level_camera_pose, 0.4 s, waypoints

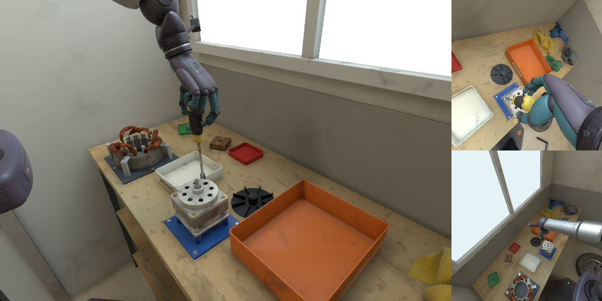R -84 234 563, -27 96 11, 85 29 -43, 44, tips 16 18 124, 24 76 126, 6 77 125, -10 40 66, -22 39 59. Base. Camera 1360, -3 51 86, 100 5 0
R479559391473596511585529457044t500500500i500500500m500500500r500500500l500500500 B500500500

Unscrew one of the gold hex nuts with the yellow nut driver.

R479559390496593537497537407044m500501500
